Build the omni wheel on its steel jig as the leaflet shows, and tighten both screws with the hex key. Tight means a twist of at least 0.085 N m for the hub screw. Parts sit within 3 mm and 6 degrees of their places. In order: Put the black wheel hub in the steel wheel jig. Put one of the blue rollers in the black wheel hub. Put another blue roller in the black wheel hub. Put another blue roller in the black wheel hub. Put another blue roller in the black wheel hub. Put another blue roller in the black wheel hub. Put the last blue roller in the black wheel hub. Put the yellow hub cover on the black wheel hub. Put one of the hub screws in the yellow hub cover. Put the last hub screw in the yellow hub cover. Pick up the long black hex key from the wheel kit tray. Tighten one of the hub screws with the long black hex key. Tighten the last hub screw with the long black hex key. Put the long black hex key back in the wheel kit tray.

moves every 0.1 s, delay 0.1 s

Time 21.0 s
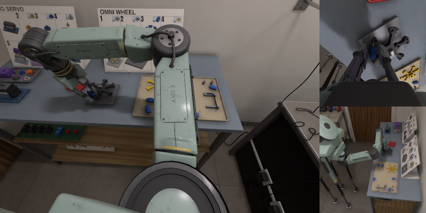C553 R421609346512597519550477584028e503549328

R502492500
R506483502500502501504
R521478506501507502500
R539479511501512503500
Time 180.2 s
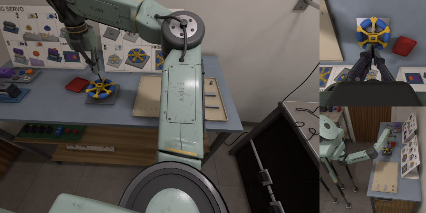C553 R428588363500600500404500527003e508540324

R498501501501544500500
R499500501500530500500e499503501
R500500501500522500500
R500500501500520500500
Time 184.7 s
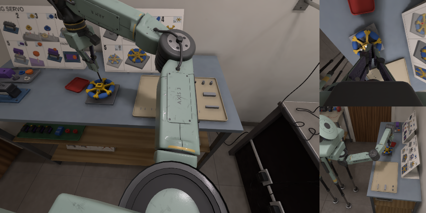C553 R427588365500600500550500586003e506552329

R501503501500509500500
R501502501500528500500
R502501502500548500500
R502501502500559500500
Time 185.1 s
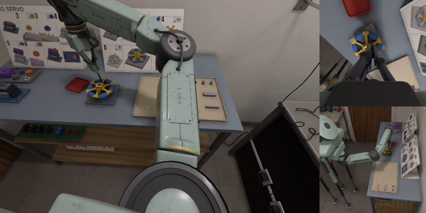C553 R428588365500600500579500562003e506551328

R503501501500562500500
R503501500500563500500
R503501500500561500500
R502501499500561500500
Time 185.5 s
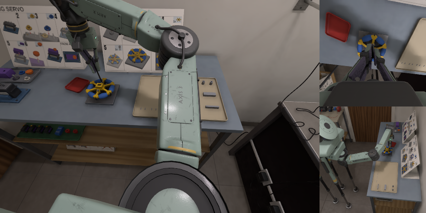C553 R429588365500600500597500477003e508548327

R502501499500561500500
R502500498500561500500
R501501498500562500500
R501501498500561500500
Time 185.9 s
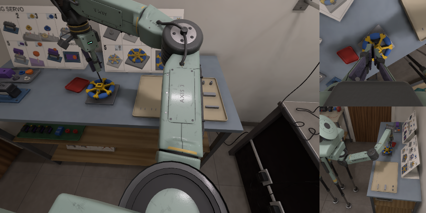C553 R430589365500600500544500410003e510544325

R500500497500562500500
R500500497500561500500e501493497
R499500497500561499500e500497498
R499500498500562500500e499500500
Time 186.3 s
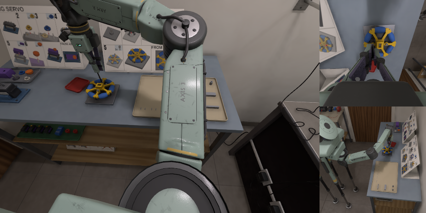C553 R430589364500600500468500405003e510541324

R498500498500562500500e499502501
R498501499500562500500
R497501499500561500500e498501501
R497501500500561500500e498501501
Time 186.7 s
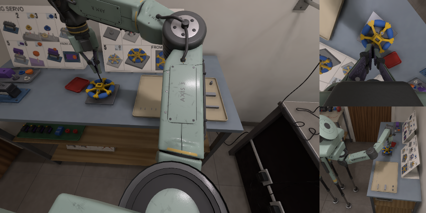C553 R429589363500600500406500465003e509540324

R497500500500562500500e497499500
R497500501500561500500e497502501
R498501501501561500500
R498500502500562500500e497499500
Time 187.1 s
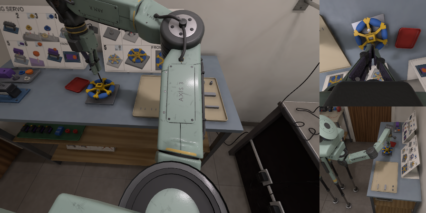C553 R428589363500600500414500550003e508540324

R498500503500561500500e497502501
R499500503500561500500
R499500503501558500500
R500500501501538500500
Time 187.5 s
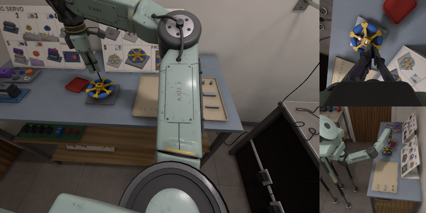C553 R427589364500600500483500599004e507539323

R500500501500516500500
R500500500
hold
R500500500500499500500
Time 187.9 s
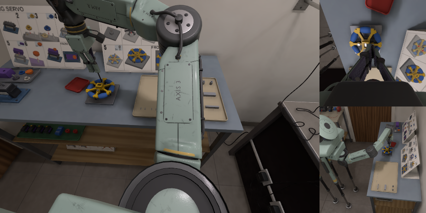C553 R427589364500600500506500600004e507538323

R500500499500489500500
R500500499500480500500
R500499499500484500500
R500499500500493500500
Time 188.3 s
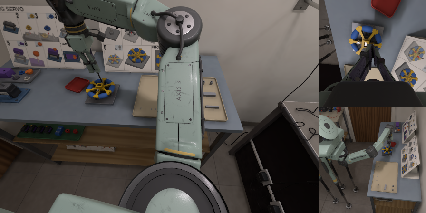C553 R427588364500600500487500599004e507539324

R500496500
R500494500
R500495500
hold
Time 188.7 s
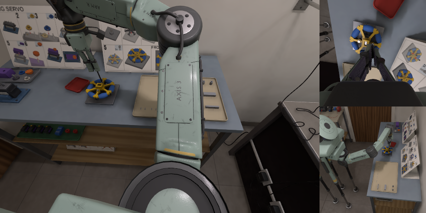C553 R427587364500600500486500599003e507538323

hold
R500495500
R502490500500499500500
R513487500500498500500
R527488502501497501500e524497496
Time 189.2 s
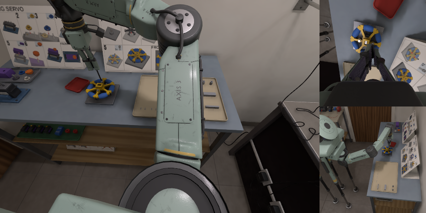C553 R429583364500600500484500599003e508537322

R547493503501495501500e543500493
R562499504501493501500
R570503504502493501500
R570504504502493501500
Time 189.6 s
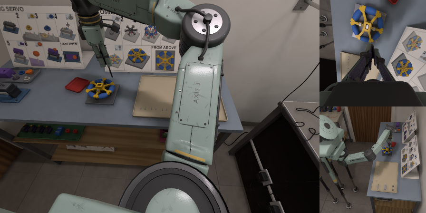C553 R452582365498600503476496597003e530537318

R569504504502492501500
R569505504502492501500
R569505504502492501500e549514473
R569505504502492501500e544516473
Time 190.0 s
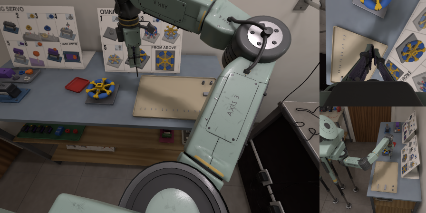C553 R477584367495600506467493594003e552541307

R570505504502492501500e541516471
R570505504502493500500e537516470
R568506504502493500500
R567506504502493500500
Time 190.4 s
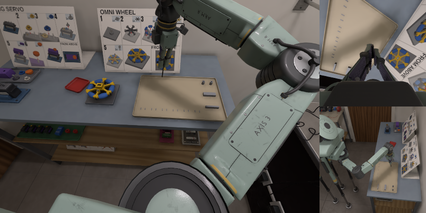C553 R510586369493599509455489589003e568548295

R569506504503493501500
R570506504503492501500
R569507504503492500500
R567508504503493500500
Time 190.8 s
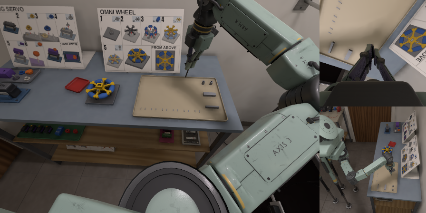C553 R538589371490599512446484583003e578554284

R565509503503493500500
R558511503503494500500
R538512502502496499500
R520512502501498499500
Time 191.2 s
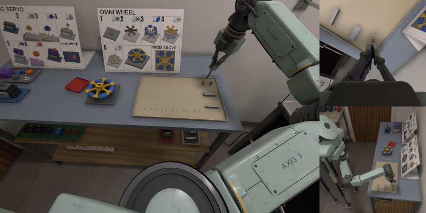C553 R560593372488598515440481578003e582559278

R506507501
hold
R499500500
hold
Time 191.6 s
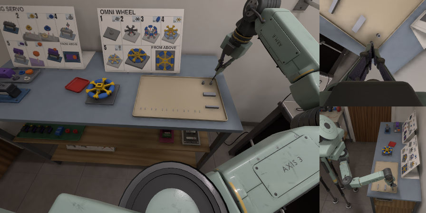C553 R564595372488598515439481577003e582560277

hold
R499502500
R499504500
R499505500
R500505500
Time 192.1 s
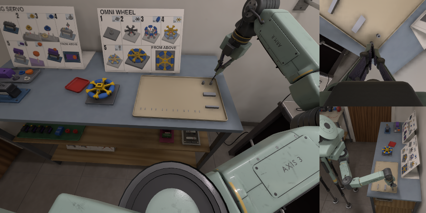C553 R563596372488598515439481577003e582561277

R500504500
R501503500499500499500
R500502500497500498500
R499501502496500497500
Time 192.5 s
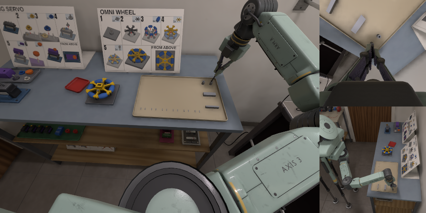C553 R563598372490599513438483577003e582561278

R497500504495500496500
R496500504494500495500
R497501504494500495500
R497503504495500496500
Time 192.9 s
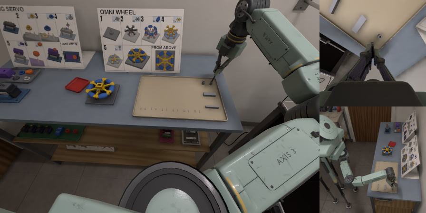C553 R562598374496600505438493578003e579558284

R497503504496500496500
R497503503496500496500
R498504502
R500506501
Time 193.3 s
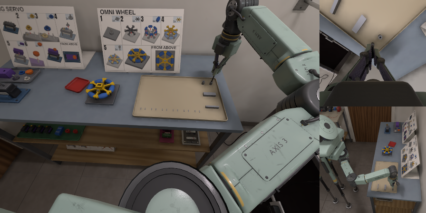C553 R561599375500600500438500578003e576557288

R500506500
R500505500
hold
hold
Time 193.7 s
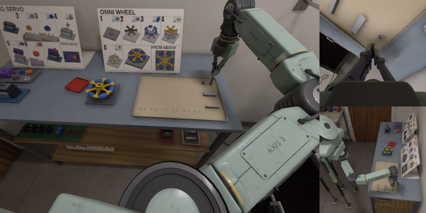C553 R561602375501600500438500578003e576558288

hold
R500499500500500500514
R500500500500500500510
R500500500
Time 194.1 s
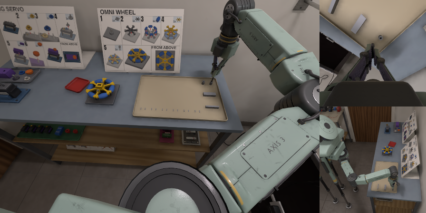C553 R561602375501600500438500578008e576558288

hold
hold
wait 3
R500494500
R500487499500500501500
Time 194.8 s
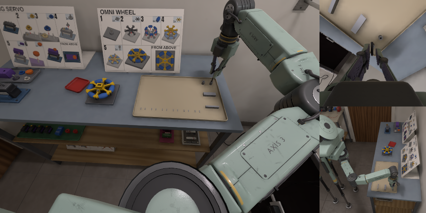C553 R561601375500600500438500578016e576557288

R500479499500503503500
R502476498501507506504
R506481496502516514500
R510489494502525522500
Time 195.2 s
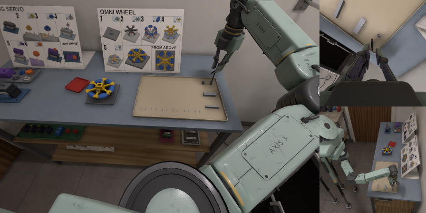C553 R562592374491600502447493584020e576555287

R512498493503532528500e519529477
R511504493504535530500e522536469
R510509493504536531500
R508511493504535531500
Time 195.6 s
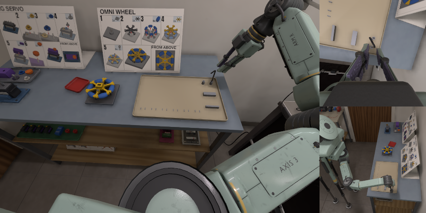C553 R566592372456588520499477597020e585568274

R506515494504535532500
R504518495504535532500
R502522496504535531500
R500523496504534530500
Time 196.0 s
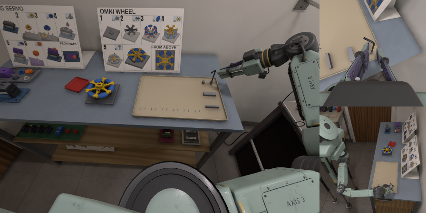C553 R568600369440561552556485582020e590590253

R499519497504526523500
R498514498503518516500
R499508499501509509500
R499503500
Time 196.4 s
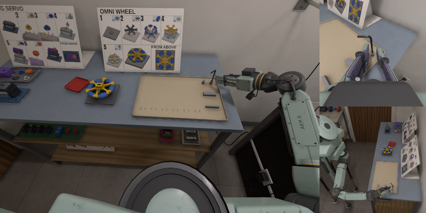C553 R568605369444544570578500562020e587604240

hold
hold
R496501503502499495497e498503502
R492502507504498492500e498503504
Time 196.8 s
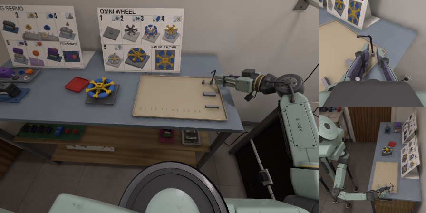C553 R567606369445544571578498562019e587605240

R490502509503498494500
R492502508
R494500507
R495500505
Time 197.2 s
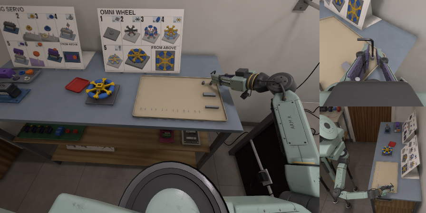C553 R564607372446545571577492564017e587605243

R497500503
hold
hold
R501500500500500500483
hold
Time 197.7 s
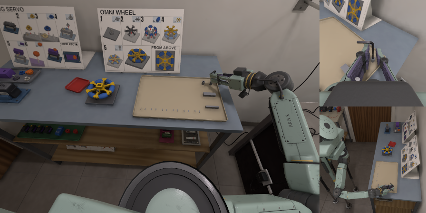C553 R563607373446545571577492564017e587605244

hold
hold
hold
hold
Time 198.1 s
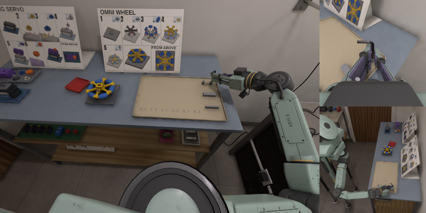C553 R563607373446545571577493564005e587605244

hold
hold
hold
hold
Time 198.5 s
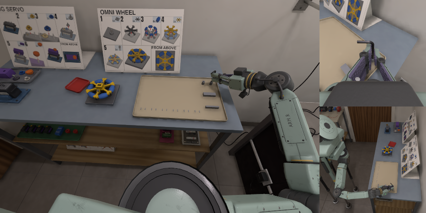C553 R563607373446545571577493564004e587605244

R500495500
R500489500501500499500
R499482500501499498500
R500478499502497495500
R499483497506489484500
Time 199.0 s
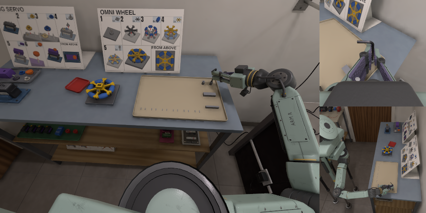C553 R563601373446546570575489565004e588601245

R499491494511480471500
R498498493514472462500
R498501492516467458500
R498503492516463458500
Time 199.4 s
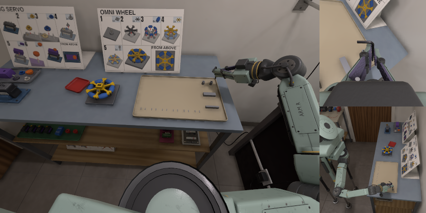C553 R563599371448558563540452578004e589594249

R498504491515460459500
R498504491515456461500
R498503491514454463500
R498503491513454467500
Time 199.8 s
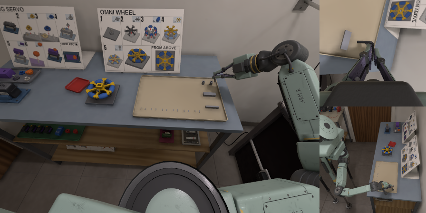C553 R562600366454576546452435559004e590588255

R498504491512451468500
R498504491510449471500
R498504491509446473500
R498504491508445477500
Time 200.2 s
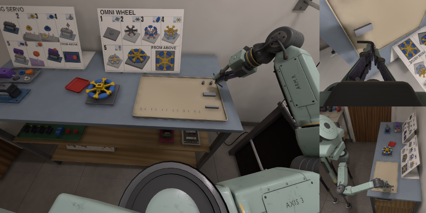C553 R561602363461587530409458504004e589582262

R498504491507445480500
R498504490506443483500
R497504490504443486500e496470512
R498505491503441489500e495458511
